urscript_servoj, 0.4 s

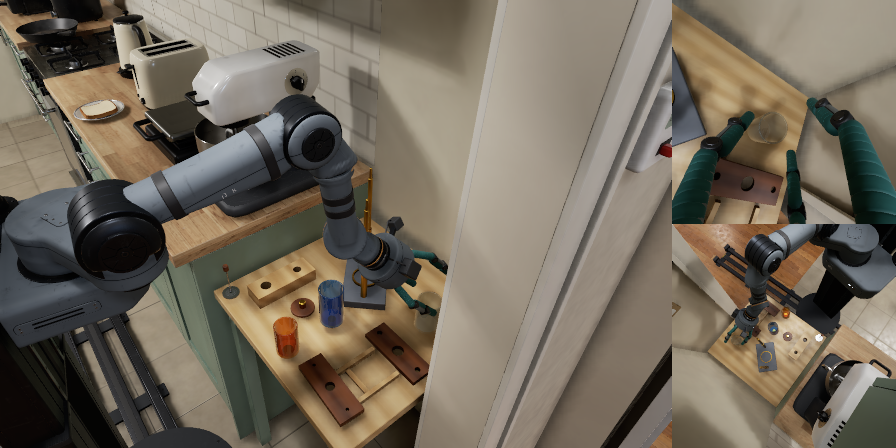R joints 58 -61 70 102 22 -41 98, 694 -142 125, 68 -8 -73, 72 -9 69, 92. Torso joints 882. Base. Camera 184 -699 890, 35 70 -62, 89 -46 -1
servoj([1.0184, -1.0640, 1.2188, 1.7768, 0.3843, -0.7128, 1.7153])
rq_move(72)
set_torso([0.882])
set_base([0.000, 0.000, 0.0000])

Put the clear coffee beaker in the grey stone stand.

servoj([0.9915, -1.0149, 1.2885, 1.6857, 0.3374, -0.6722, 1.7211])
set_base([0.000, 0.000, 0.0002])
